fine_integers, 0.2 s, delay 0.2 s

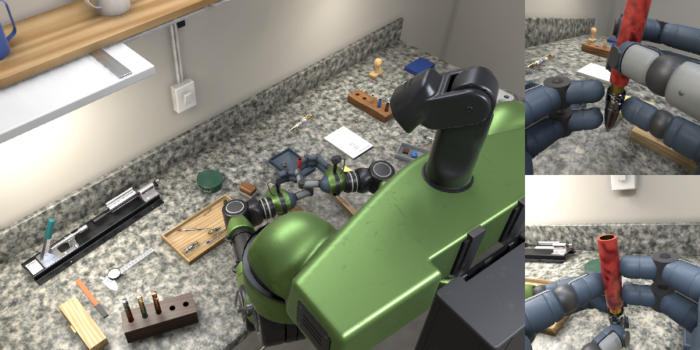R 609 -196 161, 89 46 0, 46 -89 0, 9, tips 0 -13 129, 12 13 130, -12 13 130. L 604 -208 122, 40 -92 1, -91 -39 11, 12, tips 0 15 129, 12 -14 131, -12 -14 131. Base. Camera -263 502 1206, 60 -40 -70, -56 -83 -1
60870,-19555,16150,-19538,-4698,-19583,881,0,-1335,12919,1152,1261,13029,-1151,1250,13023,60384,-20803,12200,15210,-8860,14327,1178,0,1495,12924,1151,-1412,13065,-1152,-1375,13073,0,0,0

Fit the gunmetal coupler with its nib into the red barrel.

60876,-19548,16180,-19530,-4694,-19591,0,0,-928,12720,1151,909,12855,-1152,881,12839,60191,-20442,12160,15220,-8870,14333,2148,0,2121,12937,1152,-2016,13065,-1152,-2058,13080,2,9,3
